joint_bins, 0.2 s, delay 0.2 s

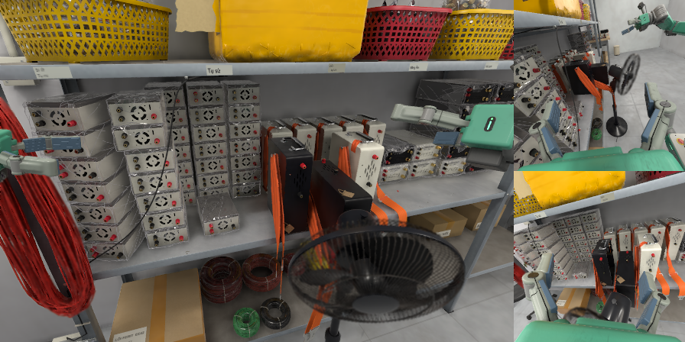R joints 145 93 61 140 52 45 78, 470 -376 408, 96 24 -15, 16 -89 -42, 116. L joints 141 28 14 90 56 -65 62, 575 183 370, 14 -98 -17, -99 -15 5, 116. Torso joints 230. Base. Camera 132 -22 517, 88 -21 -42, -23 -97 0

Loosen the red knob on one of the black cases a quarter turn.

128 128 128 129 128 129 128 255 129 129 128 129 128 128 128 255 128 142 112 151
